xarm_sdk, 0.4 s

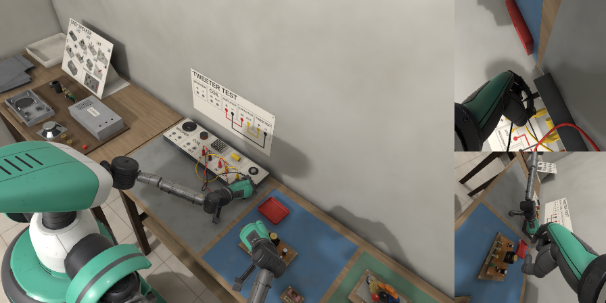R 436 -319 1000, 49 0 -87, 15 98 9, 16, tips 17 25 106, 17 69 107, 6 43 74, -10 40 66, -21 39 60. L 675 -62 859, 77 56 -30, -58 81 1, 0, tips 17 -36 106, 18 -57 110, 6 -45 62, -10 -43 56, -22 -42 51. Base. Camera 6 -599 1940, 49 47 -73, 70 -72 1
right.set_servo_cartesian([435.8, -319.4, 1000.0, 174.4, 28.9, 168.4])
right.set_gripper_position(140)
right.move_thumb(17.3, 25.2, 106.0)
right.move_index(17.2, 68.9, 107.5)
right.move_middle(5.9, 43.3, 74.2)
right.move_ring(-10.2, 40.0, 66.0)
right.move_little(-21.5, 39.1, 59.9)
left.set_servo_cartesian([674.6, -62.2, 859.1, 177.7, 72.4, -146.6])
left.set_gripper_position(1)
left.move_thumb(16.6, -36.0, 105.9)
left.move_index(18.2, -56.9, 109.6)
left.move_middle(6.3, -45.4, 62.4)
left.move_ring(-10.0, -42.8, 56.1)
left.move_little(-21.7, -41.5, 50.9)
base.move(0.0, 0.0, 0.0)

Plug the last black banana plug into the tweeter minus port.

right.set_servo_cartesian([437.4, -319.7, 999.5, 174.4, 28.9, 168.4])
right.set_gripper_position(141)
right.move_thumb(17.3, 24.7, 105.8)
right.move_index(17.2, 68.7, 107.5)
right.move_middle(5.9, 43.3, 74.3)
right.move_ring(-10.2, 39.9, 65.9)
right.move_little(-21.2, 39.1, 59.9)
left.set_servo_cartesian([674.2, -63.5, 859.8, 176.3, 72.0, -148.1])
left.set_gripper_position(0)
left.move_thumb(21.9, -60.9, 88.8)
left.move_index(25.1, -30.0, 86.1)
left.move_middle(6.3, -45.0, 62.8)
left.move_ring(-10.2, -42.9, 56.7)
left.move_little(-21.3, -41.5, 50.8)
base.move(0.0, -0.2, 0.0)
